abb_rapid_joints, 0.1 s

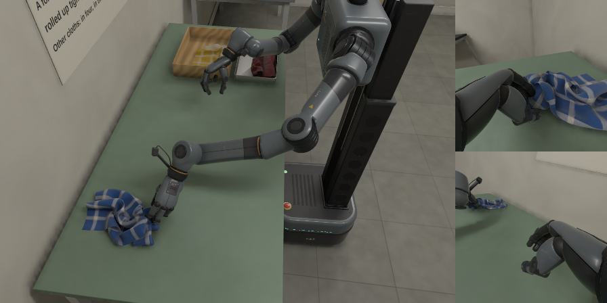R joints 25 22 -44 117 19 -69 55, 521 67 144, -3 43 -90, 96 25 9, 34, tips 17 22 124, 26 72 124, 6 72 124, -13 40 66. L joints 35 56 -50 63 20 -60 138, 673 565 32, 51 4 -86, 8 -100 0, 31, tips 17 -23 123, 26 -71 125, 6 -71 124, -13 -40 67. Torso joints 668. Base. Camera 391 1151 963, 5 -68 -73, -100 -8 1
T_ROB_R: MoveAbsJ [24.5,21.8,-44.0,116.8,19.3,-69.0,55.3], vmax, fine, tool0;
T_ROB_R: g_MoveTo 33.8;
T_ROB_R: Set_thumb [16.7,21.7,123.6];
T_ROB_R: Set_index [25.8,72.1,124.5];
T_ROB_R: Set_middle [5.6,71.8,124.5];
T_ROB_R: Set_ring [-13.1,39.8,66.2];
T_ROB_L: MoveAbsJ [34.5,56.3,-50.3,62.9,20.5,-59.9,138.1], vmax, fine, tool0;
T_ROB_L: g_MoveTo 31.2;
T_ROB_L: Set_thumb [16.6,-23.3,123.4];
T_ROB_L: Set_index [25.7,-71.1,124.6];
T_ROB_L: Set_middle [5.6,-70.9,124.5];
T_ROB_L: Set_ring [-13.1,-40.4,66.9];
Set_torso [667.5];
Set_base [0.0,0.0,0.0];

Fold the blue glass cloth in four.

T_ROB_R: g_MoveTo 34.1;
T_ROB_R: Set_thumb [16.7,21.5,123.6];
T_ROB_R: Set_index [25.7,72.5,124.4];
T_ROB_R: Set_middle [5.6,71.9,124.4];
T_ROB_R: Set_ring [-13.4,39.7,65.7];
T_ROB_L: MoveAbsJ [34.6,56.3,-50.3,62.4,20.6,-59.5,137.9], vmax, fine, tool0;
T_ROB_L: g_MoveTo 23.2;
T_ROB_L: Set_thumb [16.6,-25.9,123.5];
T_ROB_L: Set_index [25.7,-66.0,124.6];
T_ROB_L: Set_middle [5.6,-65.8,124.5];
T_ROB_L: Set_ring [-13.3,-40.7,66.3];
